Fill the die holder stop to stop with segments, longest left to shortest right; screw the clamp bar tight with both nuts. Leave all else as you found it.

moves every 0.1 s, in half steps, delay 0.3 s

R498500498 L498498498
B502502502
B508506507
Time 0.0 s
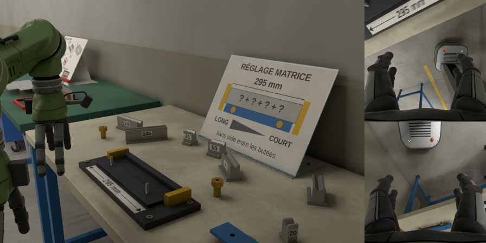C516 R438577356500600500481500598126t518426647i518574647m482574647r482426647e397531292 L429578444500600500519500402126t518574647i518426647m482426647r482574647e379533388

B517513513
B526519520
R507502509 B533525526
B540531532
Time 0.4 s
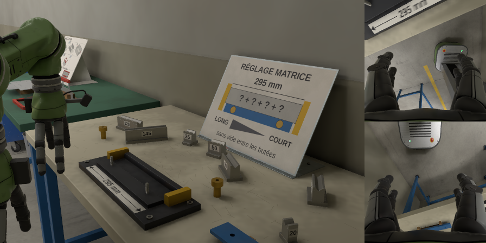C516 R438577358500600500480500598126t518426647i518574647m482574647r482426647e398531294 L428577446500600500520500402126t518574647i518426647m482426647r482574647e379532389

B545536537
B549539540
B552541542
B553543544
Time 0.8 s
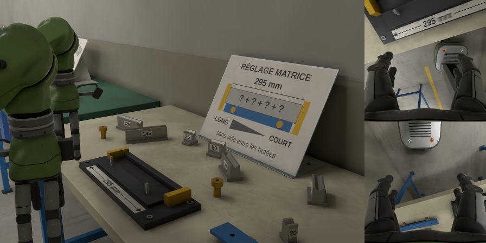C516 R449577379500600500472500596126t518426647i518574647m482574647r482426647e412531309 L431577465500600500528500404126t518574647i518426647m482426647r482574647e386533403

B553543544
B552542543
B550539541
B546536538
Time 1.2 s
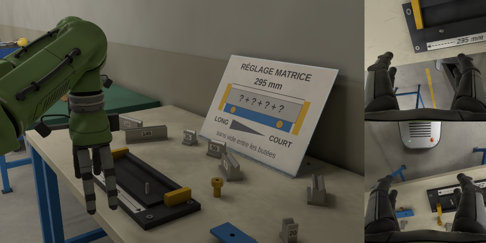C516 R460577412500600500460500592126t518426647i518574647m482574647r482426647e431531337 L431577496500600500540500408126t518574647i518426647m482426647r482574647e394532427

B541532534
B535527528
B528522523
B520516516
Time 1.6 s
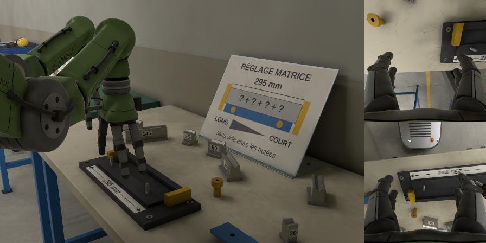C516 R466578443500600499450500586126t518426647i518574647m482574647r482426647e447531367 L428578524500600499551500414126t518574647i518426647m482426647r482574647e399532451

B512509509
hold
hold
hold
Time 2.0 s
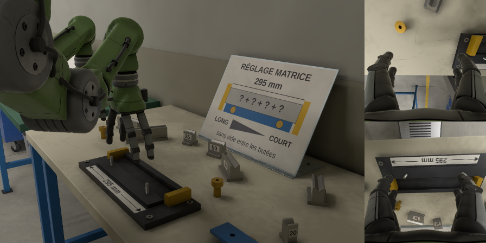C516 R468578460500600499444500583126t518426647i518574647m482574647r482426647e454531384 L425578538500600499556500417126t518574647i518426647m482426647r482574647e400532465

hold
hold
hold
hold
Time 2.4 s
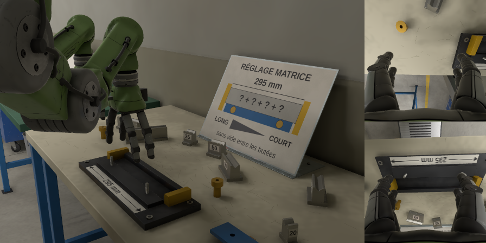C516 R468577459500600500444500583126t518426647i518574647m482574647r482426647e455531386 L425577537500600500556500417126t518574647i518426647m482426647r482574647e401532466

hold
hold
R521498488t500502500i500499500m500499500r500501500 L518498498500510500500t500498500i500502500m500502500r500498500
R550500481t500507500i500493500m500493500r500507500 L542500502500522500500t500493500i500507500m500507500r500493500
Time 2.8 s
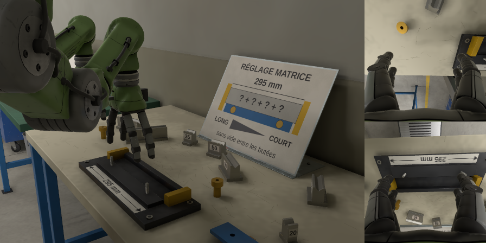C516 R468578460500600500444500583126t518426647i518574647m482574647r482426647e455531386 L425578538500600500556500417126t518574647i518426647m482426647r482574647e401532467

R579502472t500512500i500488500m500488500r500512500 L570502507500536500500t500488500i500512500m500512500r500488500
R598504464t500511500i500489500m500489500r500511500 L591504512500546500500t500489500i500511500m500511500r500489500
R609504455t500509499i500490499m500490499r500510499 L609502515502556498500t500491500i500511500m500511500r500489500
R614502450t500506500i500489500m500489500r500511500 L619504514502562498500t500494500i500511500m500511500r500489500
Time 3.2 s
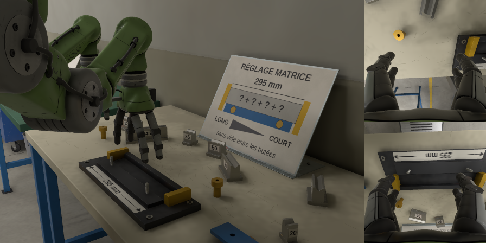C516 R475577458500600500444500583122t518431647i518569647m482569647r482431647e456531385 L430578538500600500547500412122t518569647i518431647m482431647r482569647e402532468

R612502445t500504500i500489500m500489500r500511500e508494501 L623502513500566498500t500495500i500511500m500511500r500489500e563504553
R610500443t500505500i500488500m500488500r500512500 L625502513500566498500t500495500i500511500m500511500r500489500
R609502437t500507500i500489500m500489500r500511500 L623502515500566498500t500494500i500511500m500511500r500489500
R607500435t500508500i500489500m500489500r500511500 L623502515502564498500t500492500i500511500m500511500r500489500
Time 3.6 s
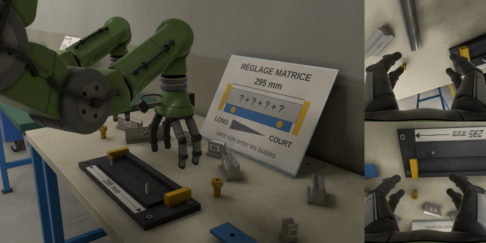C516 R498578449499600500444499583096t518443647i518555647m482555647r482445647e458530384 L454579542499600500506500400096t518557647i518445647m482445647r482555647e411532478

R604502432t500508500i500488500m500488500r500512500 L619502514502562498500t500491500i500512500m500512500r500488500
R602502428t500509500i500488500m500488500r500512500 L613504514502558496500t500491500i500512500m500512500r500488500
R598502424t500509500i500489500m500489500r500511500 L597512512500546496500t500491500i500510500m500510500r500490500
R595502421t500509500i500495500m500495500r500505500 L580520508500532496500t500492500i500505500m500505500r500495500
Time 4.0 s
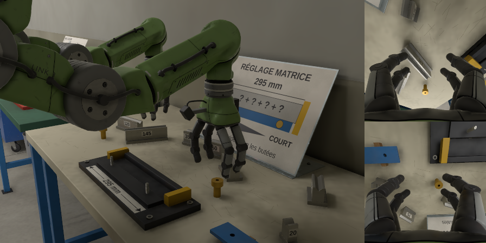C516 R521579436499600500444499583075t518451647i518542647m482542647r482458647e463529385 L481580545499600500459499409075t518549647i518458647m482458647r482542647e427531489

R586502423t500511500i500496500m500496500r500504500 L556524506502516496500t500490500i500503500m500503500r500497500
R576500429t500502500i500496499m500496499r500504499 L534524504502506498500t500497499i500506499m500506499r500494499
R556498446t500509498i500483496m500483496r500517496 L514516501502502498500t500490498i500517496m500517496r500483496
R536498464t500504500i500499500m500499500r500501500 Lt500496500i500501500m500501500r500499500
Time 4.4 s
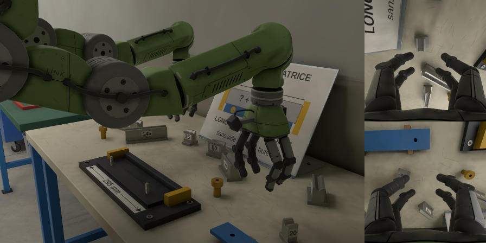C516 R539580422499600500444499583054t518460647i518531647m482531647r482469647e472528386 L499583548499600499435499424055t518540647i518468647m482468647r482532647e441525497

R516498482t500505500i500503501m500503501r500497501 Lt500493499i500505499m500505499r500495499
Lt500500501i500491502m500491502r500509502
Li500494501m500494501r500506501
hold
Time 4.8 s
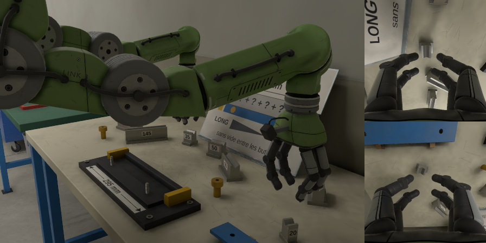C516 R553580410499600500444499583037t518470646i518523646m482523646r482477646e480527385 L504587548499600500433500426037t518530646i518477645m482477645r482523645e445524498

hold
L500498500
hold
hold
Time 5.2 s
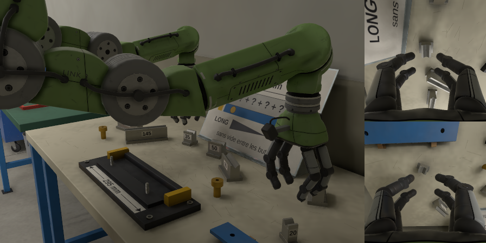C516 R553580410500600500444500583041t518471646i518528647m482528647r482472647e480527385 L504587548500600500433500426043t518530647i518471647m482471647r482529647e445525498

R496498498
hold
hold
hold
L492516497500496500500t500499500i500502500m500502500r500498500
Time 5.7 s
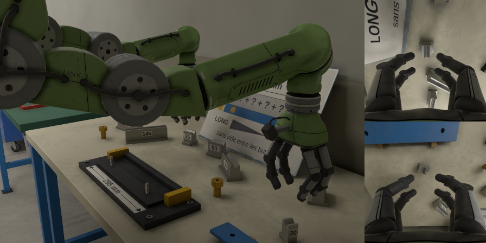C516 R553580410500600500444500583041t518471646i518528647m482528647r482472647e480527385 L504587548500600500433500426044t518530647i518470647m482470647r482530647e445524498

L488534497500492500500t500494499i500509498m500509498r500491498
L488542499t500498500i500502500m500502500r500498500
L494538499t500496499i500506499m500506499r500494499
L498534500t500488497i500515496m500515496r500485496
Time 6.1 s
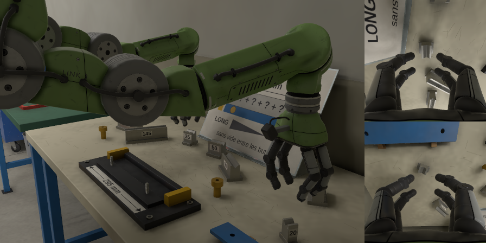C516 R553580410500600500444500583041t518471646i518528647m482528647r482472647e480527385 L503589548500600500435500424042t518530647i518471647m482471647r482529647e445525498

L498528498t500496500i500504500m500504500r500496500
L498518498t500493501i500505501m500505501r500495501
Lt500504502i500495502
hold
